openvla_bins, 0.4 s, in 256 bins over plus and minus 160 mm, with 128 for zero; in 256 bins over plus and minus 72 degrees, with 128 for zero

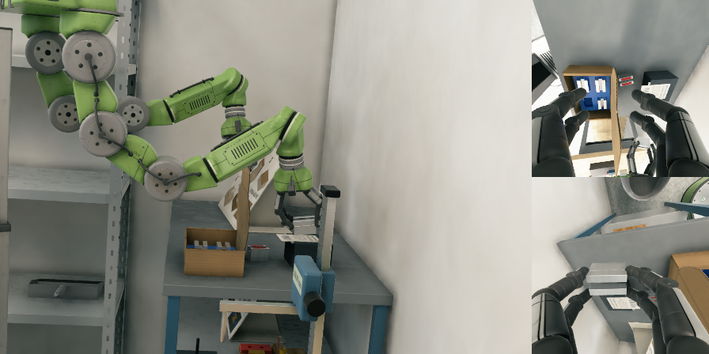R 77 107 1722, 10 90 43, -99 7 8, 49, tips 19 -51 146, 18 14 148, -18 14 147, -18 -51 146. L -73 -24 2014, 10 99 -8, 98 -9 15, 63, tips 18 23 147, 18 -56 147, -18 -55 146, -18 23 147. Base. Camera 537, 8 -98 -15

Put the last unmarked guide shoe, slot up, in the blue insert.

84 89 93 134 180 122 69 128 128 128 128 128 128 128 128 128 128 128 128 128 128 128 128 128 128 127 128 128 128 128 128 128 128 128 128 128 128 128 128 128 128
